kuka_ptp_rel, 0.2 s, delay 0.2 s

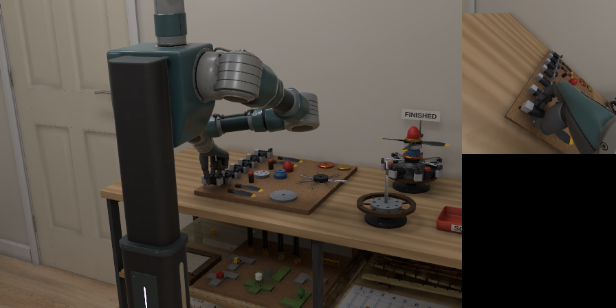R joints 64 10 -103 107 24 -91 107, 422 118 54, 0 1 -100, 100 -5 0, 20, tips 15 29 124, 24 63 126, 7 64 125, -10 40 61, -21 39 55. Torso joints 777. Base. Camera -1135 -737 695, 85 43 -30, 43 -90 -5

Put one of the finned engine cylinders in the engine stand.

PTP_REL {A1 5.46, A2 11.82, A3 -3.98, A4 6.58, A5 1.05, A6 15.12, A7 -14.11}
GRIP(5.1)
SET_ring({ring_x 0.1, ring_y 1.0, ring_z -1.6})
SET_little({little_x 0.0, little_y 0.5, little_z -1.2})
